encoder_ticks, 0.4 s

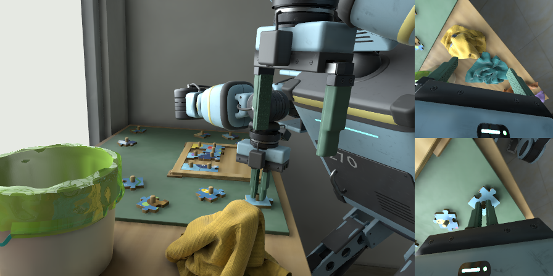R joints 122 27 -82 133 90 -98 73, 350 -75 34, 1 0 -100, -55 84 -1, 10. L joints 147 36 -74 93 109 -115 64, 507 187 261, 0 0 -100, 0 100 0, 110. Torso joints 230. Base. Camera 757 473 348, -42 -87 -26, -90 43 4
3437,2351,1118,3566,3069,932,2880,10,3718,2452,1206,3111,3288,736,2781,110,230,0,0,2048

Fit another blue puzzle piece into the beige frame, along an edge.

3477,2367,1171,3566,3144,907,2895,0,3718,2451,1206,3110,3288,736,2781,110,230,0,0,2048
